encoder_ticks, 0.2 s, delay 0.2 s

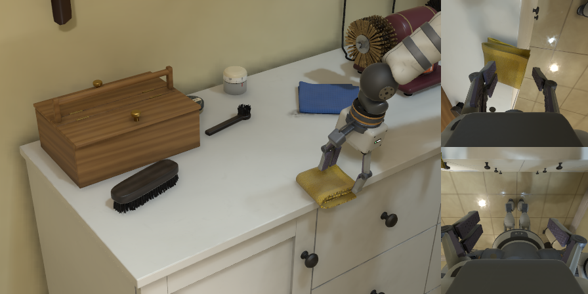R joints 158 7 97 85 -45 -104 86, 280 26 271, 0 0 -100, 0 -100 0, 120. L joints 170 -12 -38 118 57 -40 -154, 407 356 52, 26 3 -97, -96 -10 -26, 70. Torso joints 378. Camera -424 1227 814, 71 -49 -51, -57 -82 -1
3848,2130,3152,3014,1542,868,3032,120,3982,1912,1616,3389,2693,1591,292,70,378

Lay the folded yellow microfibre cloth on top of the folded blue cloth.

3847,2129,3152,3014,1541,868,3032,120,3981,1852,1559,3388,2720,1522,327,70,379
